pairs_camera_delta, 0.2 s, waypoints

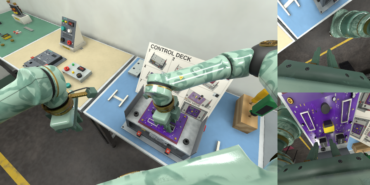R 128 130 510, 33 70 63, 53 -69 50, 36. L -209 110 443, 0 61 79, 23 77 -60, 22. Base. Camera 644, 0 -59 -80

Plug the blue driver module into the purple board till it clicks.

R: position x=+1 y=-9 z=-13 | L: position x=+0 y=+0 z=+0 | base forward=+0 left=+0 turn_left=+0.0
